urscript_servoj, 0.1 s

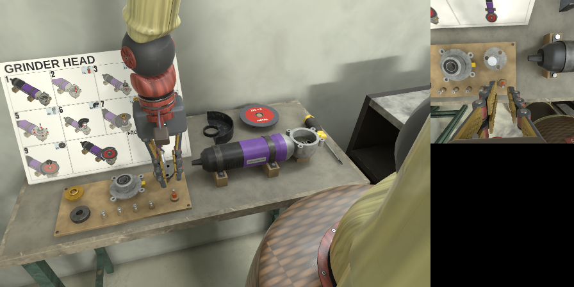R joints -25 9 37 110 0 22 34, 420 182 892, 0 0 -100, -16 -99 0, 20. Torso joints 262. Camera -31 256 1345, 71 -29 -64, -39 -92 -2
servoj([-0.4339, 0.1644, 0.6525, 1.9282, 0.0012, 0.3925, 0.5889])
rq_move(216)
set_torso([0.262])

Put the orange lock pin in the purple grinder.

servoj([-0.4302, 0.1874, 0.6622, 1.9130, 0.0013, 0.3753, 0.5851])
